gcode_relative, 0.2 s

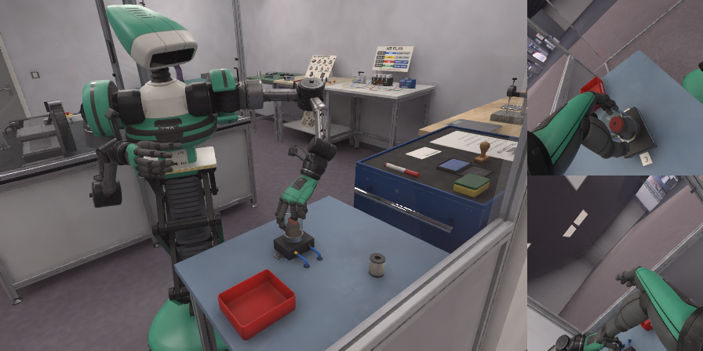R 420 37 353, 16 99 -4, 98 -15 8, 96, tips 15 -12 123, 21 106 124, 4 106 125, -13 107 122, -28 104 102. L 427 335 100, 0 0 -100, -46 89 0, 63, tips 15 -8 125, 24 -85 126, 6 -86 125, -10 -40 66, -22 -39 60. Base. Camera 1204 127 611, -90 15 -41, 20 98 -7

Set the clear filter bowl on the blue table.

T2 G91 G1 X0.4 Y-0.8 Z-0.7 A-0.2 B-0.3 C-23.1 S62.5
